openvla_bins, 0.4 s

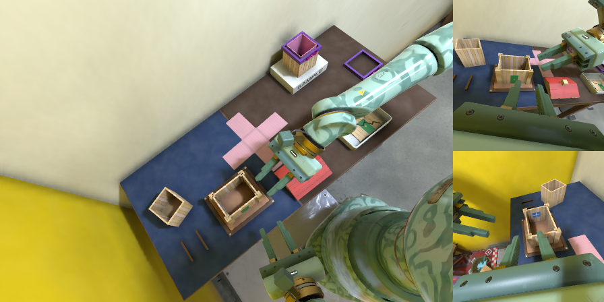R 95 78 598, -57 69 45, -58 -73 37, 34. L 102 177 554, -25 -59 77, 92 -40 -1, 31. Base. Camera 712, -17 -35 -92

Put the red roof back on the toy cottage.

193 95 143 130 131 125 106 128 128 128 128 128 128 71 128 128 128
